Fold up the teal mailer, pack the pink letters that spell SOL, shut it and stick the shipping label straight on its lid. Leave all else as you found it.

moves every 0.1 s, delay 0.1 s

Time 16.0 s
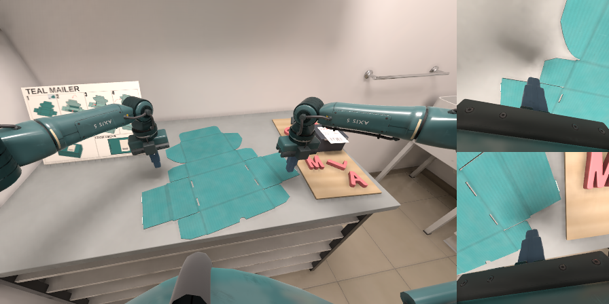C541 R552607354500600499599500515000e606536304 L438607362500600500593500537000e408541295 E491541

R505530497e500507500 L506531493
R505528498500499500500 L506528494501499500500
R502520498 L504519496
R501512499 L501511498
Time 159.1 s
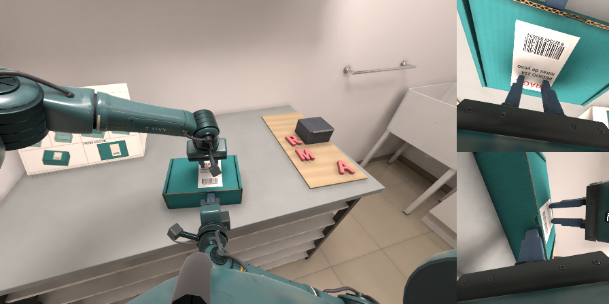C541 R488610330490531594497405531000e564612260 L485603355497593535401501489032e428521301 E491541

L502504476
L502504477499500500500
L502504476
R501497496500500500530 L501497480
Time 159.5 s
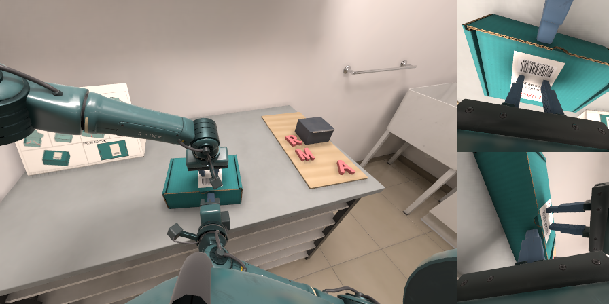C541 R488610330490531595497405531000e564612260 L486603346497593536401501489032e426519300 E491541

R504490484e505500496 L500484489e498486496
R513483482e513499500 L491474497500500500540
R527476493e522496504 L477475497499500500540
R536472503500500500540 L465479497499500500540
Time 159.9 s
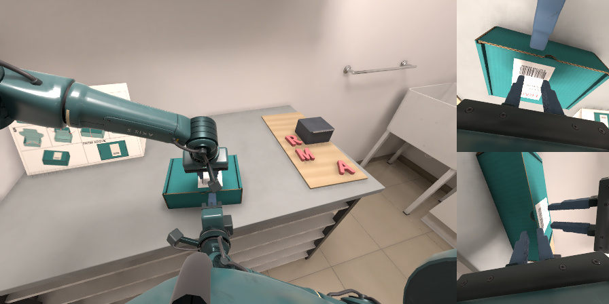C541 R491606325490531595497405531021e566612259 L484597342497594535401501489035e423514298 E491541

R539472509500500500540 L459483497500500501540
R539476513500500500540 L456486496500500501540
R538479520500500500540 L456487496500500500540
R538482525500500500540 L456487496499500500538e465494474
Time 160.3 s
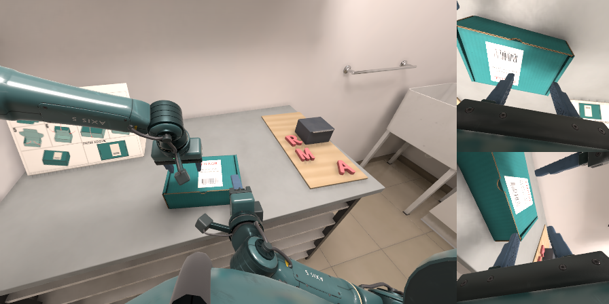C541 R508594328490531594497405531056e580608261 L467589340496594534401500490071e408509290 E491541

R538484528500501500540 L456487495e468493472
R538485528500501500535 L457486495
R537485528 L456486496
R528488522 L466490497
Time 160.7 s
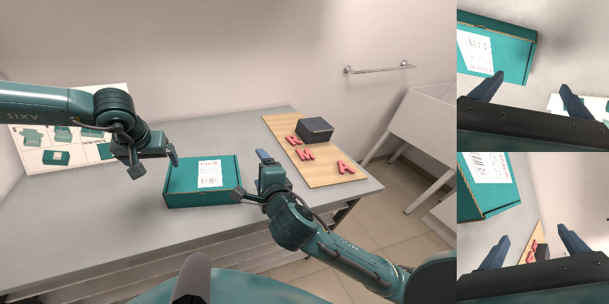C541 R527586342490531594497405531097e599597268 L445582337497594534401500490109e389507273 E491541

R513494510 L485496498
R504499502
R501501500
hold
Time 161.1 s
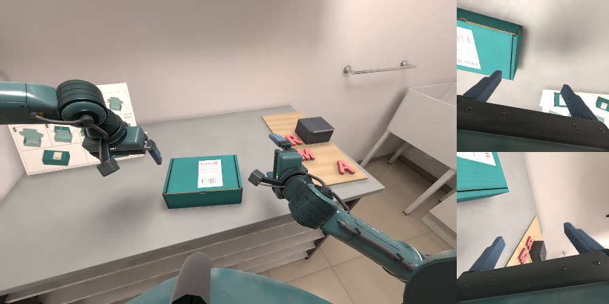C541 R532583346490531594497405531109e602595268 L439580337497594534401500490109e387508271 E491541

hold
hold
hold
hold
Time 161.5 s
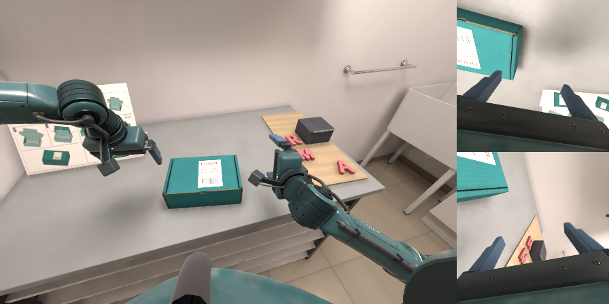C541 R532583346490531594497405531109e602595268 L439580337496594534401500490109e387508271 E491541

hold
hold
hold
